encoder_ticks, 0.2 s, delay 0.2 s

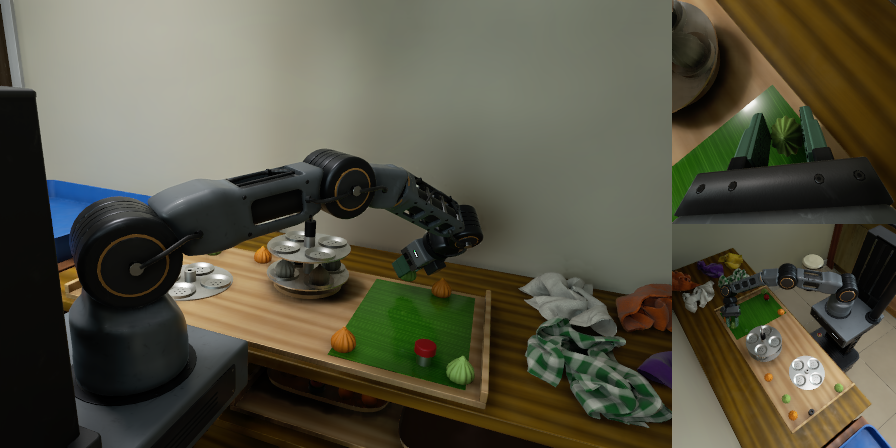R joints 37 72 44 46 76 67, 630 -261 69, 35 60 -71, 86 -51 0, 36. Torso joints 508. Base. Camera -344 -404 466, 91 30 -30, 33 -94 7
2465,2864,2548,2569,2913,2814,36,508,0,0,2048

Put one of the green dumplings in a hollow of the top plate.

2442,2629,2862,2587,2856,2761,35,508,0,0,2048
